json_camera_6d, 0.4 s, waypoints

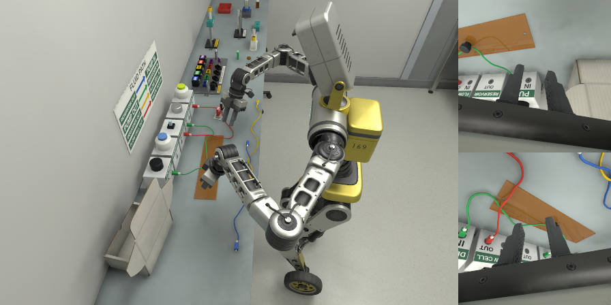R -5 -140 1405, -27 85 45, 72 49 -49, 32. L -77 106 1128, -34 47 81, -51 63 -58, 32. Base. Camera 1047, -3 -69 -72
{"right": {"position": [-0.005, -0.140, 1.405], "rotation": [0.636, -0.197, 0.746, 0.724, 0.488, -0.488], "gripper": 0.032}, "left": {"position": [-0.077, 0.106, 1.128], "rotation": [0.791, 0.611, -0.028, -0.510, 0.635, -0.580], "gripper": 0.032}, "base": [0.000, 0.000, 0.000]}

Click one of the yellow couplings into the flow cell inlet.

{"right": {"position": [0.068, -0.025, 1.314], "rotation": [0.256, -0.348, 0.902, 0.963, 0.176, -0.206], "gripper": 0.032}, "left": {"position": [-0.077, 0.106, 1.129], "rotation": [0.791, 0.611, -0.028, -0.510, 0.635, -0.580], "gripper": 0.032}, "base": [0.000, 0.000, 0.000]}
